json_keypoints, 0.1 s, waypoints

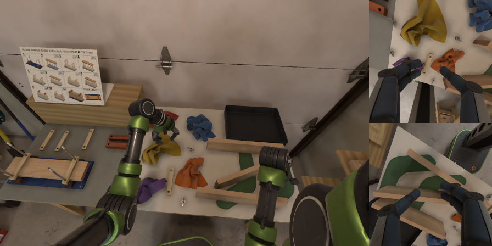R 313 -416 235, -9 -5 -99, -35 94 -1, 40, tips 0 -29 146, 12 28 146, -12 28 147. L 571 -13 260, 1 0 -100, 0 -100 0, 36, tips 0 27 145, 12 -26 146, -12 -27 147. Base. Camera 107 -15 977, 60 -11 -79, -18 -98 0
{"right": {"points": [324.2, -410.9, 354.5, 323.9, -444.5, 235.5, 302.8, -388.4, 234.8], "thumb": [0.0, -29.2, 145.8], "index": [11.5, 27.6, 146.4], "middle": [-11.5, 27.9, 146.8]}, "left": {"points": [569.6, -13.8, 380.2, 570.7, -41.6, 260.1, 570.8, 14.8, 260.3], "thumb": [0.0, 27.1, 145.2], "index": [11.5, -26.2, 146.4], "middle": [-11.5, -26.5, 146.5]}, "base": [0.0, 0.0, 0.000]}

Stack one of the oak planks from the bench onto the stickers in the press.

{"right": {"points": [329.3, -385.5, 346.4, 329.4, -422.1, 228.3, 300.5, -369.9, 227.1], "index": [11.5, 27.2, 146.4], "middle": [-11.5, 27.7, 146.8]}, "left": {"points": [569.8, -13.4, 380.7, 570.7, -42.7, 260.8, 570.9, 14.7, 260.5], "thumb": [0.0, 27.6, 145.2], "index": [11.5, -26.1, 146.4], "middle": [-11.5, -27.7, 146.3]}, "base": [0.0, -0.1, 0.000]}
